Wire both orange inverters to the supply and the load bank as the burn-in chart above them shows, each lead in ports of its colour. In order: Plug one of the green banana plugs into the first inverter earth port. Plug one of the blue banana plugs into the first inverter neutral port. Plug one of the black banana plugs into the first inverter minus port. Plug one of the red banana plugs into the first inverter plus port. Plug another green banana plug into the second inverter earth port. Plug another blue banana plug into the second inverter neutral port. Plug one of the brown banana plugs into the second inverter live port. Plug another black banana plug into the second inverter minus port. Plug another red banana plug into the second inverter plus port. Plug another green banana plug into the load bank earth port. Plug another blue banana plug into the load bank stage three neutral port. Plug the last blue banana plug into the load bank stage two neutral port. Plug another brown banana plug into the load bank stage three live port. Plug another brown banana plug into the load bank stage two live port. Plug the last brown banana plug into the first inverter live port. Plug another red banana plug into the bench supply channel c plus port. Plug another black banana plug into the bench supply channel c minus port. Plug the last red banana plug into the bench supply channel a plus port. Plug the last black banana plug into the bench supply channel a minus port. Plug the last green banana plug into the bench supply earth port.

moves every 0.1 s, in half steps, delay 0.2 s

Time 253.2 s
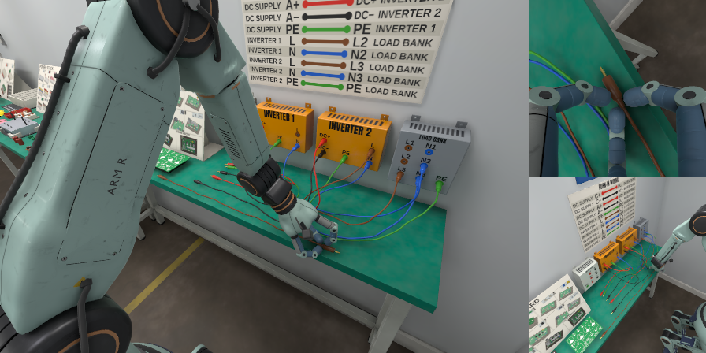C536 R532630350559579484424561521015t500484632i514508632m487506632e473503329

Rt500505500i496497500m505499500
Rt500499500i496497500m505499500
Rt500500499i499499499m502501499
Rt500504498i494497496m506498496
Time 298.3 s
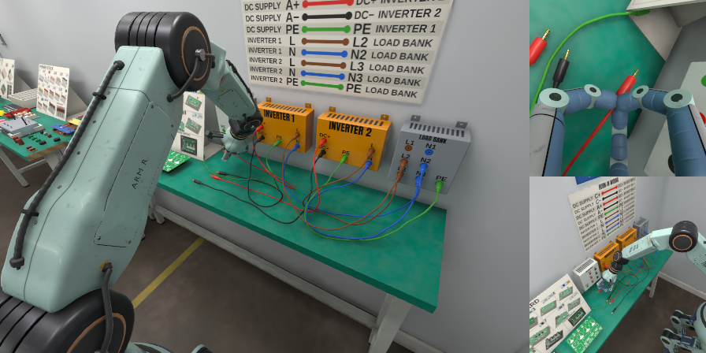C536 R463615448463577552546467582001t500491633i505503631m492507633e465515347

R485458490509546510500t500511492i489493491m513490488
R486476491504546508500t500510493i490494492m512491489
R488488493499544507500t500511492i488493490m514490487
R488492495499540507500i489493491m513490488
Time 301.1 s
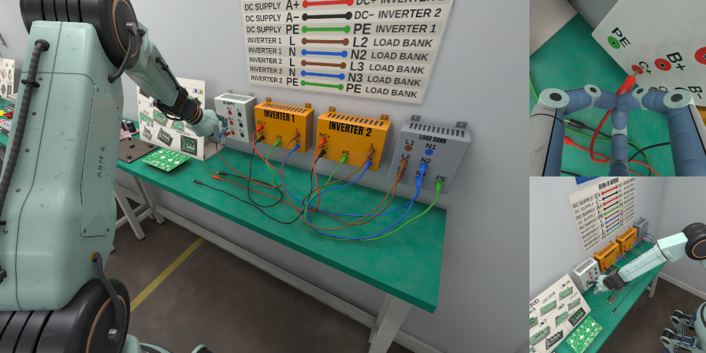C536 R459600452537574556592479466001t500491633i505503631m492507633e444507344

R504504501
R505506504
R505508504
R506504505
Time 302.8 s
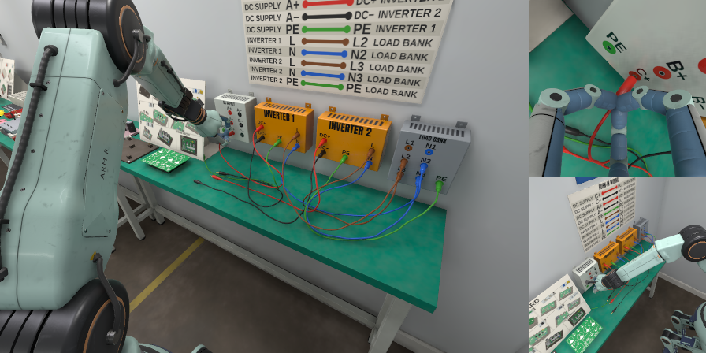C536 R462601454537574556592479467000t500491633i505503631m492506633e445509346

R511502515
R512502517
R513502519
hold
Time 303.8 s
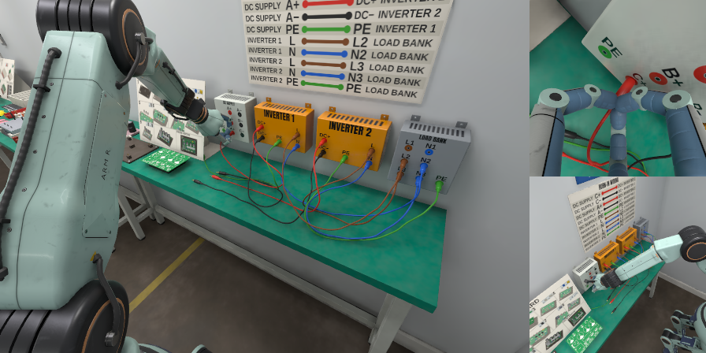C536 R462601456537574556592479467001t500491633i504503630m491506633e445510347

Rt500493500i510506502m494502499
R497496495t500493501m493503501
R490492487t500497501m496502501
R482490472497498500500i501501500m499501500
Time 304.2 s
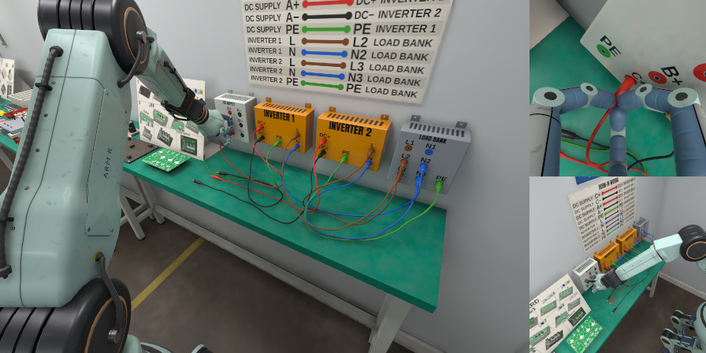C536 R463601455537574556592479467009t500486632i510506631m489506632e445510347

R473490457494494501500t500501500i500500501
R463488435494480498500m501500500
R456490419494466495500
R460496417494452495500
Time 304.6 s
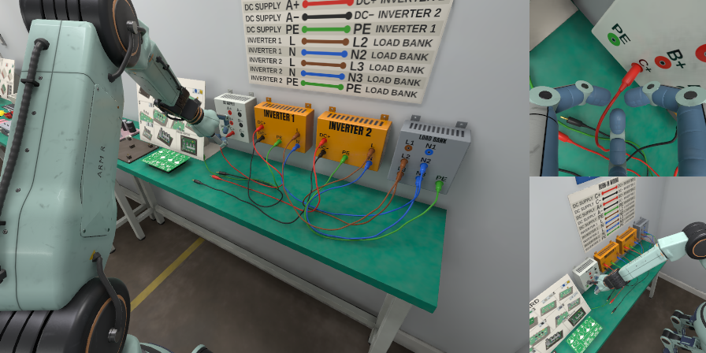C536 R459600450536575556593479469017t500483633i514508632m486508632e444506343

R468506426494444495500
R476514438493444496500
R483520449491448498500
R486520460493454499500
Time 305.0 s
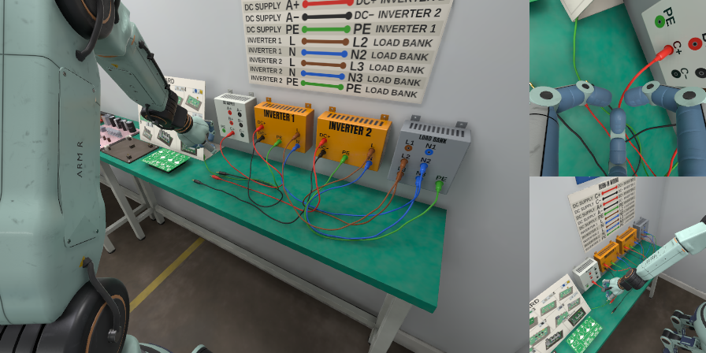C536 R450599433520576562596474501016t500484633i514508633m486508632e446495329

R492520470494462501500
R493522474497466500500
R495524475497466500500
R495526475499464502500
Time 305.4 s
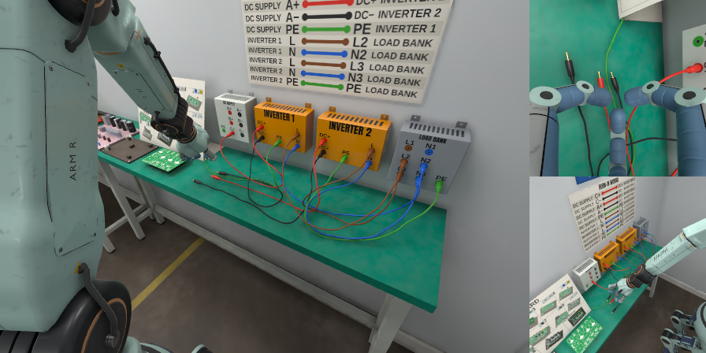C536 R446602424500578562590473535016t500484633i514508633m486508632e449492324

R498526477500462503500
R499534479499454504500
R501542480498444506500
R507546485496438507500
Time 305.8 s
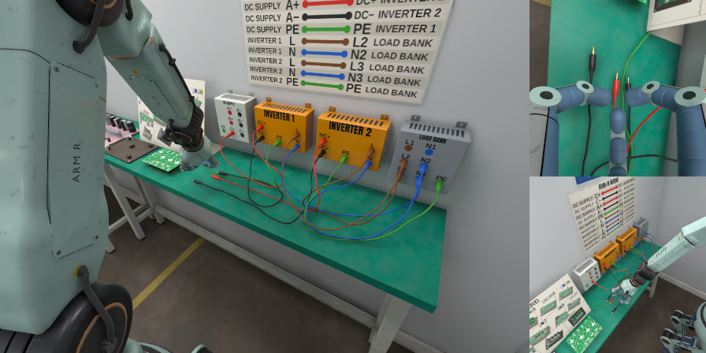C536 R444607419483578560577473558016t500484633i514508633m486508632e453493325

R512544495495438506500
R518544507495438506500
R525540520497440503500
R541536542501452498500
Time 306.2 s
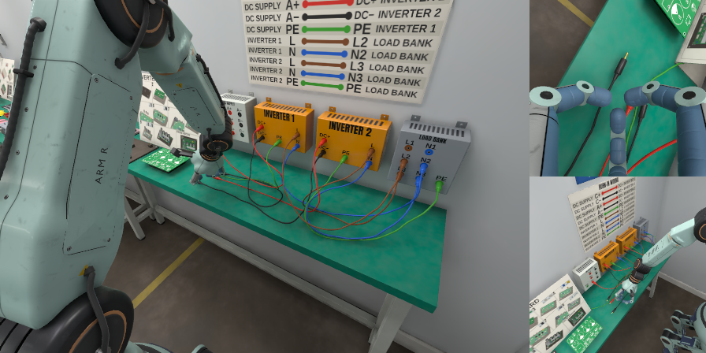C536 R445617416456578544545477586016t500484633i514508633m486508632e460501334

R551530561505468494500
R549518567508488494500
R546506564512500495500
R533498548511504496500
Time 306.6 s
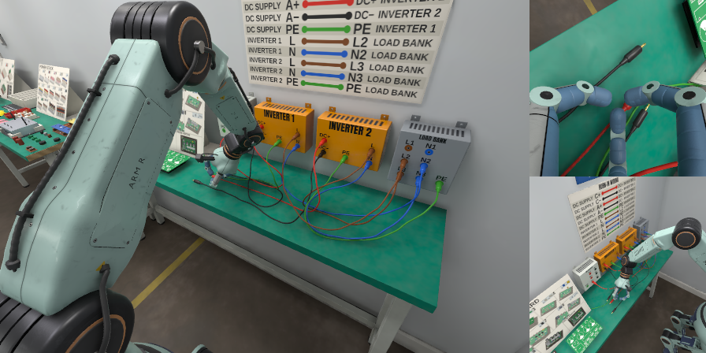C536 R453624423444579526512476596016t500484633i514508633m486508632e468516347

R520498532507504498500
R509498518504502498500
R503500505
hold
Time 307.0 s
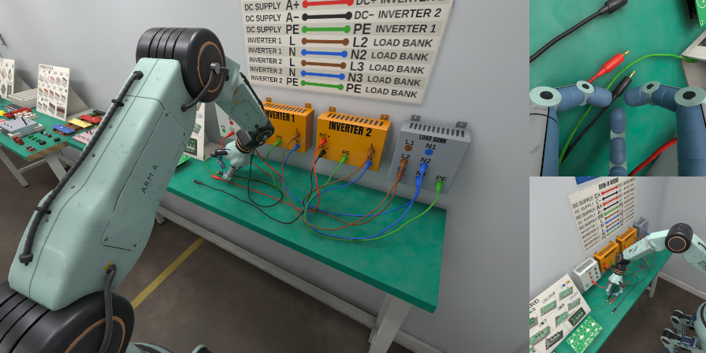C536 R460625434447579531511470595016t500484633i514508633m486508632e470522351

hold
R491506505500506500500
R484512507500512500500
R488516505501510498500
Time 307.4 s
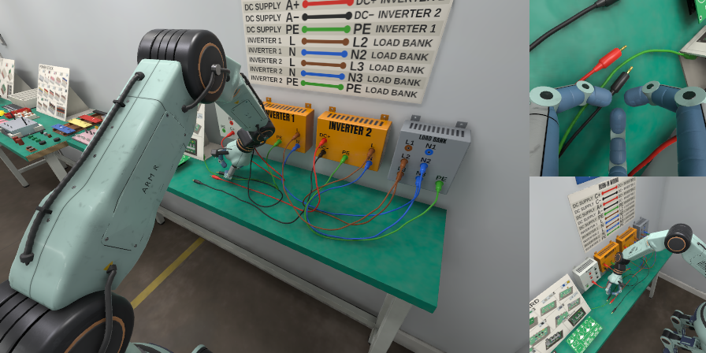C536 R461625435447579532511469595016t500484633i514508633m486508632e471523351

R494518501
R500518500500500500500
R500518500
hold
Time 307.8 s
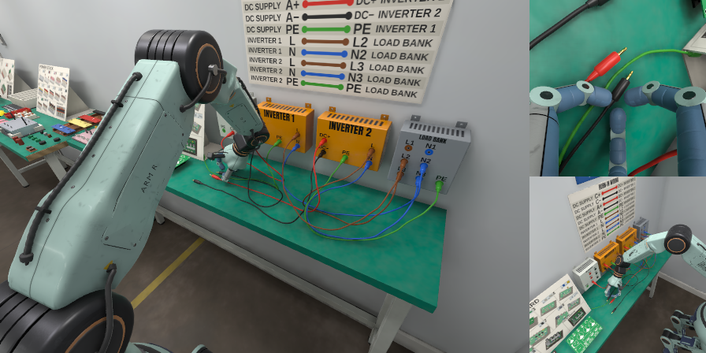C536 R459628436450579535517469594016t500484633i514508633m486508632e469523352

R502510501t500504501i495497500m504497500
Rm504497500
Rt500504501m504497500
Rt500498500i495497499m504497500
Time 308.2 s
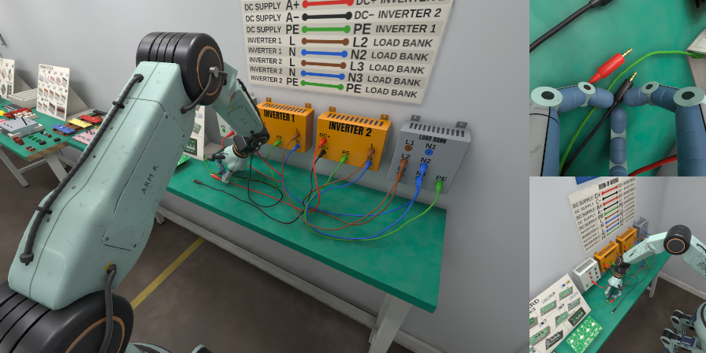C536 R458629436449579534517470594012t500487632i512507633m488508633e469524352

R502510507t500501500i498498499m502499499
Rt500503498i494497496m505497496
hold
hold
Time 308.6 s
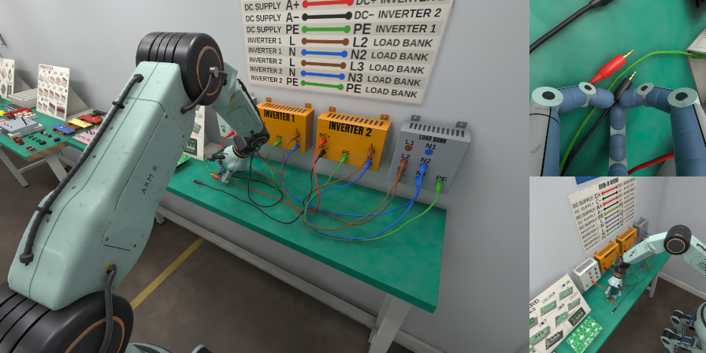C536 R458629436449579535517470594008t500487632i510505633m491506633e469524352

Rt500504499
Rt500504498m505497496
Rt500505498i495498498m505496496
Ri495497497m506496495
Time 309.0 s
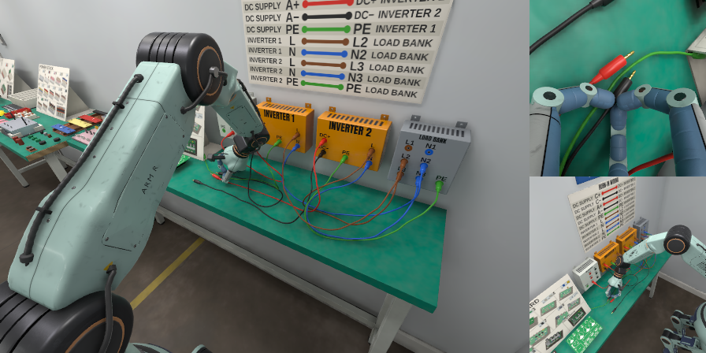C536 R458629435449579534517470594005t500487632i507504630m492506632e469524352

Rt500506497i495497497m506496495
Rt500506497m507495495
Rt500507497i494497496m507495494
Rt500507496m508494493
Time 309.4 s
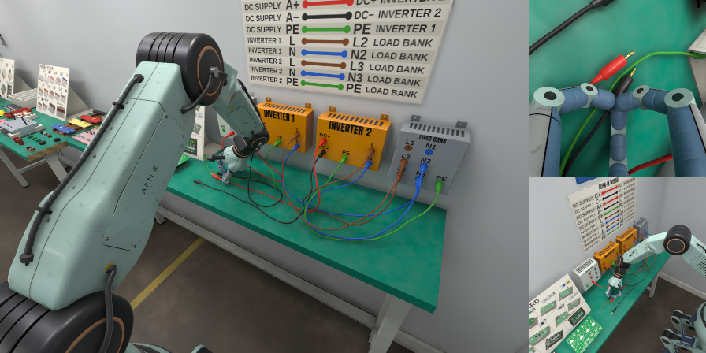C536 R458629435449579534517470594002t500488631i505503630m492506632e469524352

Rt500508496i493497495m509494493
Rt500508495i492497495m509493492
hold
Rt500509495i491496494m511492491
R502504507
